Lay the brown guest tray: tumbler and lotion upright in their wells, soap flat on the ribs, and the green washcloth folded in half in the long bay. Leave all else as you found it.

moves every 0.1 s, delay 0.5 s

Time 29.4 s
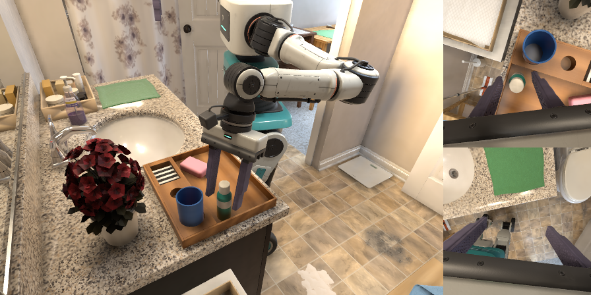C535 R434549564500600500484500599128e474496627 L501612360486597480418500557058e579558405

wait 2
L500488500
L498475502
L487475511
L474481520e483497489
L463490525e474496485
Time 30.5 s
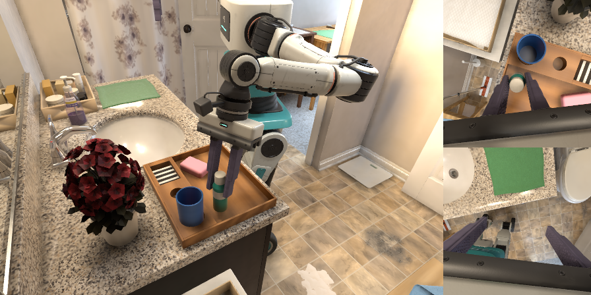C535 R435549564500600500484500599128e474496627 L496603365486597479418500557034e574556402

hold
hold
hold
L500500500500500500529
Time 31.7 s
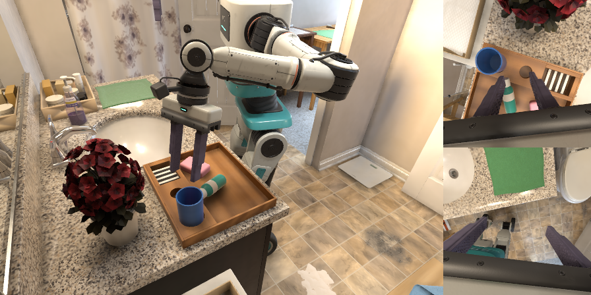C535 R434549564500600500484500599128e474496627 L479603373486597480418500557054e561552395

L504512506509501494500
L505515507512501492500
L506515508513501491500
L505514508512501492500
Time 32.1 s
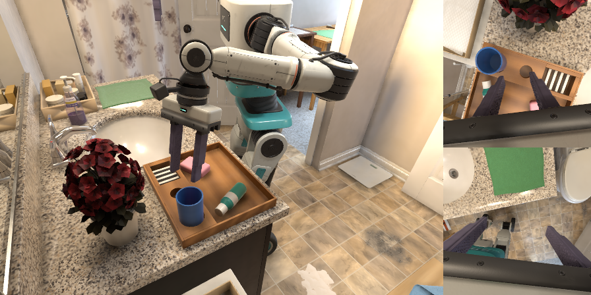C535 R434549564500600500484500599128e474496627 L479603374488598482418500557054e561551395

L504511506509500494500
L503508504506500496472
L501505501
L500502500
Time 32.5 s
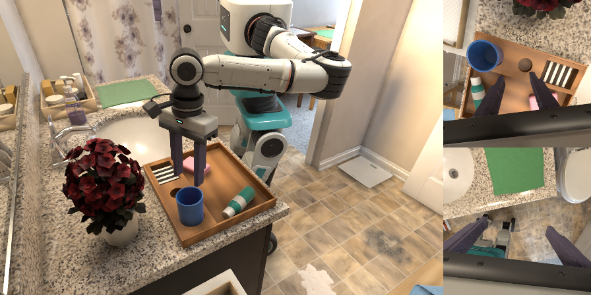C535 R434549564500600500484500599128e474496627 L481609377499600498419500558054e555550394

hold
L500500500
hold
hold
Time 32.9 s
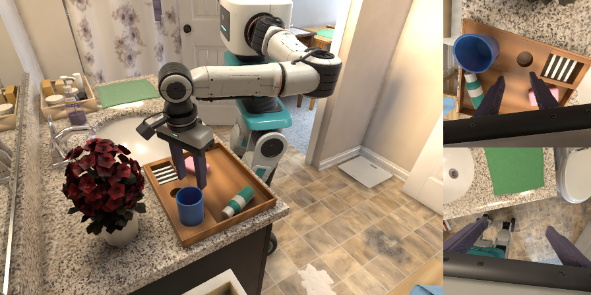C535 R434549564500600500484500599128e474496627 L483613379506599508419500559054e551549393

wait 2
L507500498503500498505
L516499496506501495514
L524499495509501493500
L530499494511501492514
L534498493512501491500
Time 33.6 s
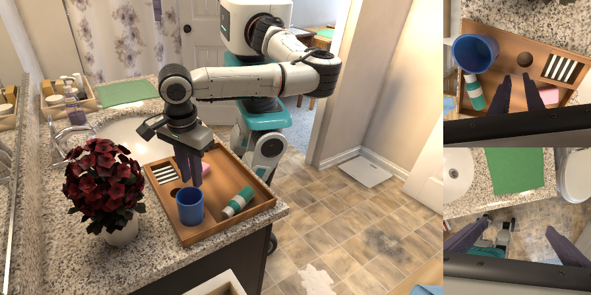C535 R434549564500600500484500599128e474496627 L482613379505600508419500559026e551549393

L534498492512502491500
L533498492511502491500
L531497493510501491500
L523498495508501493500
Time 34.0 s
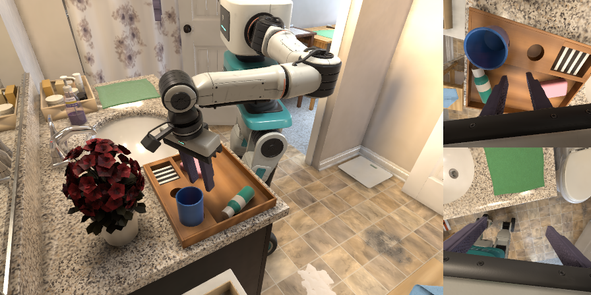C535 R434549564500600500484500599128e474496627 L492613376515597521420500559048e551548393

L514499497505501496500
L509499498503500497500
L505500499501500498500
hold
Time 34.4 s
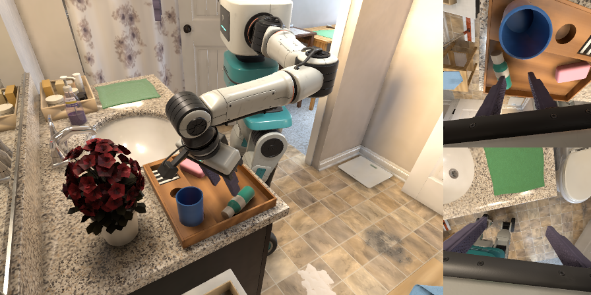C535 R434549564500600500484500599128e474496627 L507612373528589537421500561048e549548392

hold
L500509500
L500518500
L500520500
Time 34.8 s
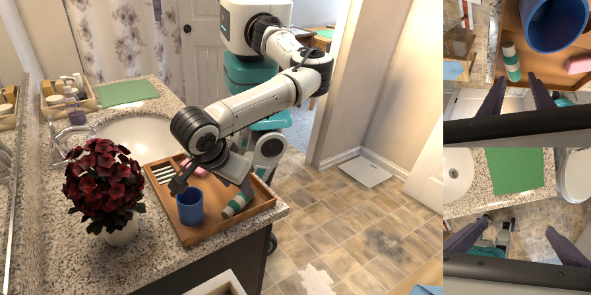C535 R434549564500600500484500599128e474496627 L512612372532585541421500561048e547548392

L500518500
L500514500
L500510500500500500478
L500506500
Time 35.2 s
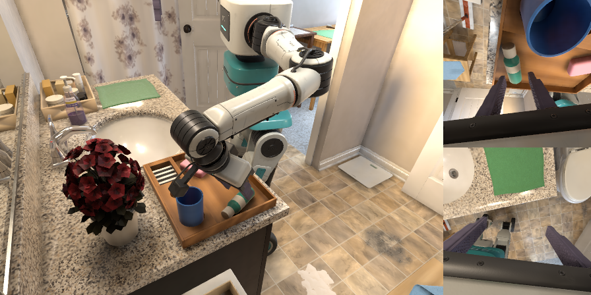C535 R434549564500600500484500599128e474496627 L512616372532585541421500562048e547548392

L500503500
hold
hold
hold
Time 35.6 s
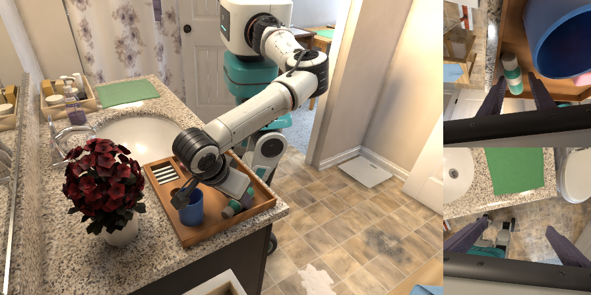C535 R434549564500600500484500599128e474496627 L512622372533585541421500562048e545548392

L500501500499500500492
hold
hold
L498495500496499503500
L496490500492500506500
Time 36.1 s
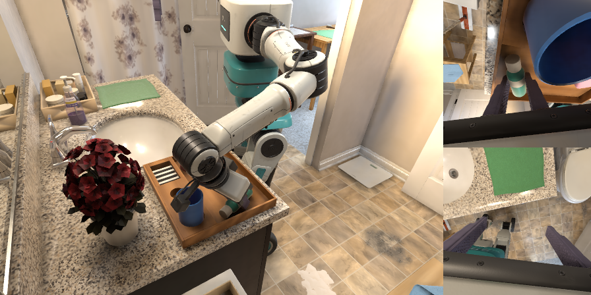C535 R434549564500600500484500599128e474496627 L512623372533585541421500562033e545548392

L494488502489501509500
L492488504488501511500
L491490505487501511500
L491493506487501511500
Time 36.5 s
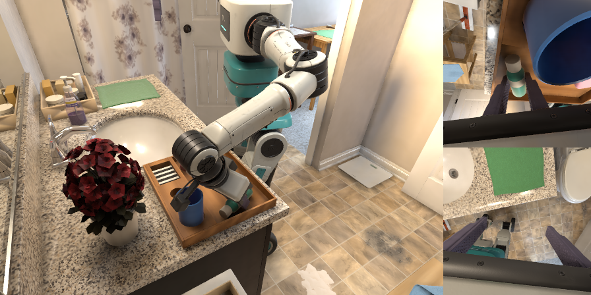C535 R434549564500600500484500599128e474496627 L511622372531587539421501561033e547548392

L491494506486501512500e530507513
L490493506486501512500e529508514
L488494506487502512500e524506513
L487494504487503511500e520506512
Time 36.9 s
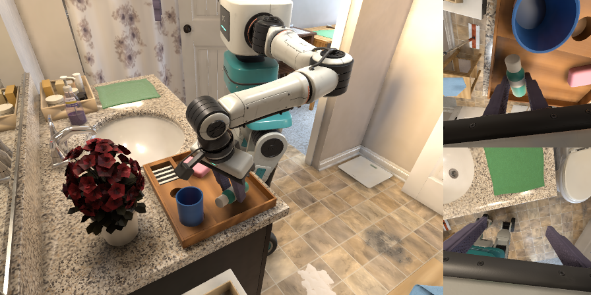C535 R434549564500600500484500599128e474496627 L508617373518596521422501562033e562549396

L486494503487504512500
L486494503488504512500
L485494502488504512500
L483494501488505513500
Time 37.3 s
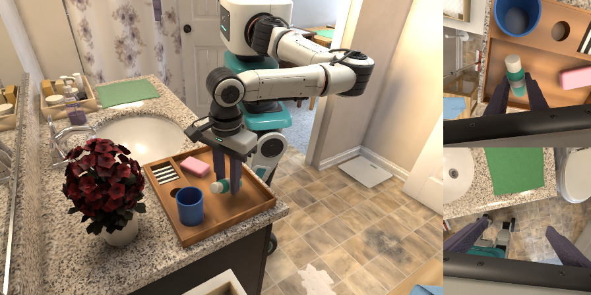C535 R434549564500600500484500599128e474496627 L503614376500600499423500564033e574551401

L482494500487505513500
L482494499487505512500e514510513
L481494499488505513500e511511513
L480494498490506513500e512510513
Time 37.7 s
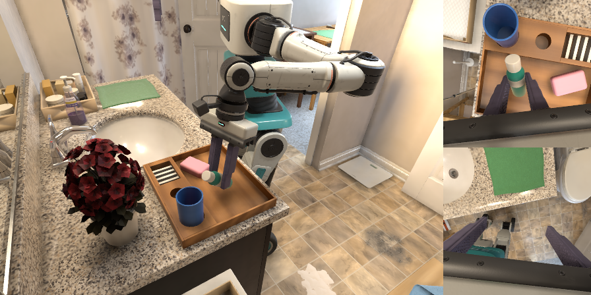C535 R434549564500600500484500599128e474496627 L497612377481596480427500568033e583554407

L480494498490507514500e510510514
L479495497490507514500e510513514
L478495497490507514500e509514513
L479495497490507513500e508508510
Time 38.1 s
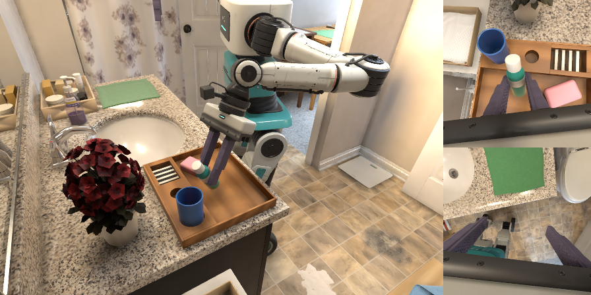C535 R434549564500600500484500599128e474496627 L489609377461585465433500574033e589558413

L482495497490507513500e507503509
L486497497491506512500e505507509
L490503498495504507500e501510505
L493508499498502503500e497510501
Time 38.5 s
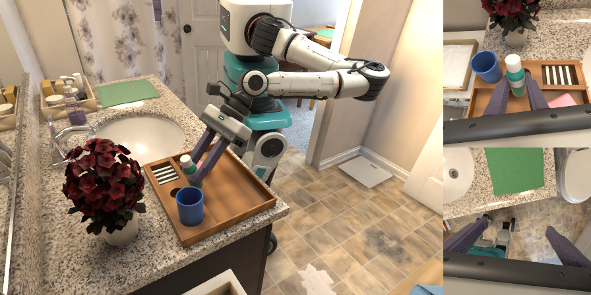C535 R434549564500600500484500599128e474496627 L479607376441569458441498581033e593563418

L496506500e498506500
Le498501499
L500500500
hold
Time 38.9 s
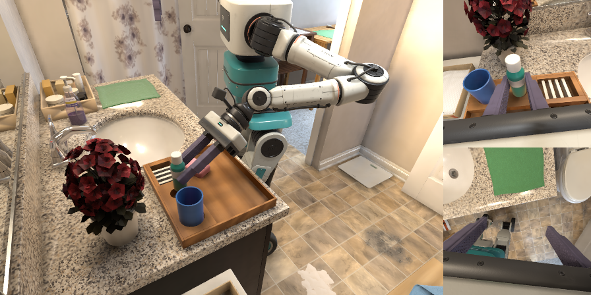C535 R434549564500600500484500599128e474496627 L472606375427553457449499586033e595566421

hold
L500501499
L500504499
L500508499
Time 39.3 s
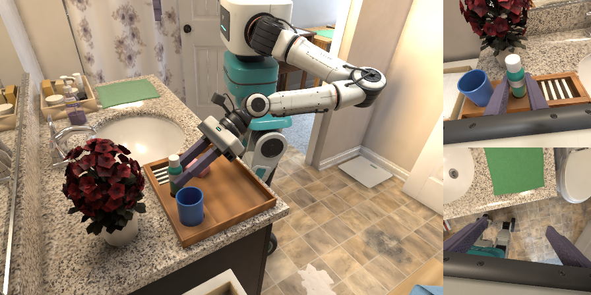C535 R434549564500600500484500599128e474496627 L471608375426552457449500586033e594567421

L500512499
L500513499
L500513500500500500517
L500509501
L500504500
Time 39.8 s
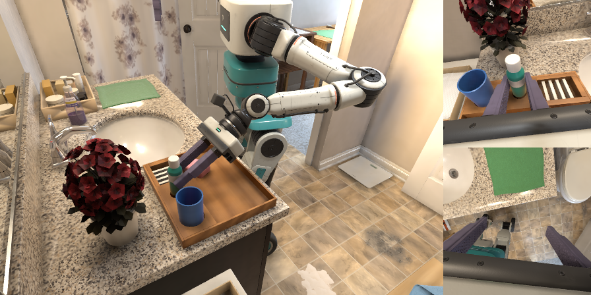C535 R434549564500600500484500599128e474496627 L471609374426552457449500586033e594568421

L500501500
hold
hold
hold
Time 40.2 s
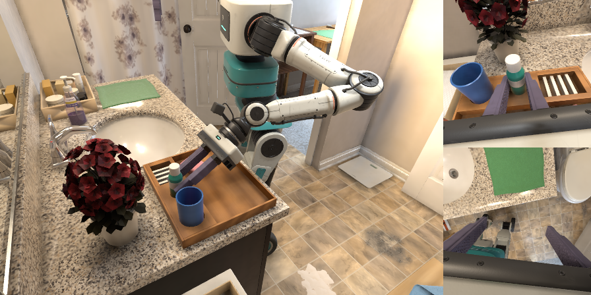C535 R434549564500600500484500599128e474496627 L471615374426552457449500586033e593571422

hold
L507497504502500496500
L514493508504500492503
L517490514507499489500e503468493
L517490518509498486515e500471491
L512494517511496486500e493479486
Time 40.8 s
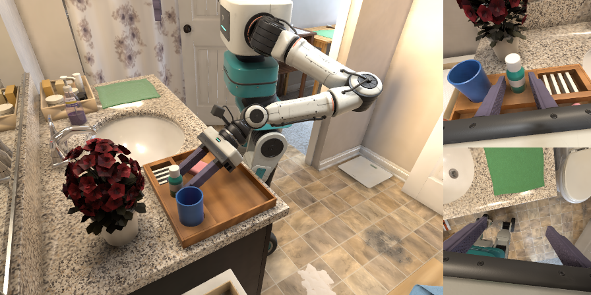C535 R434549564500600500484500599128e474496627 L471615374426552457449500586050e593571422

L506499514511494487513
L503501513511492488500
L502502515512491488513
L501501516512492488500
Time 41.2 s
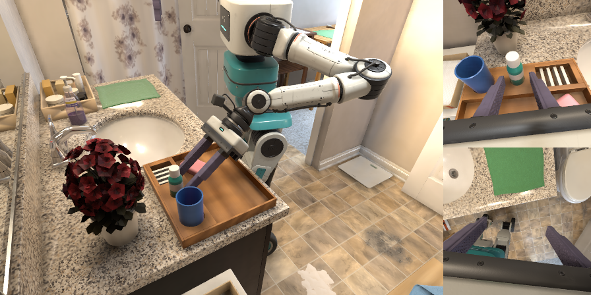C535 R434549564500600500484500599128e474496627 L478611380436567462448500585065e595558419

L501501516511492488513
L501501516511492488500
L501500517511492488500
L501500517511492488500
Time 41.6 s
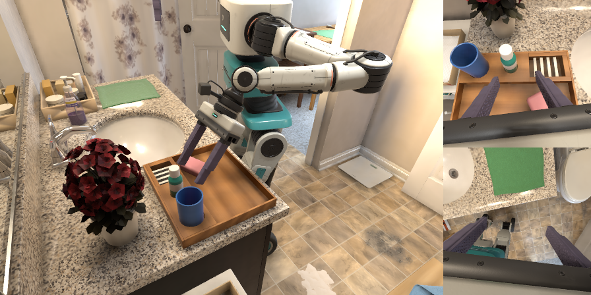C535 R434549564500600500484500599128e474496627 L480611386455583469438496578091e586553409

L501500517511492488500
L501500517512492488500
L501500517511492489500
L501500513508494491500
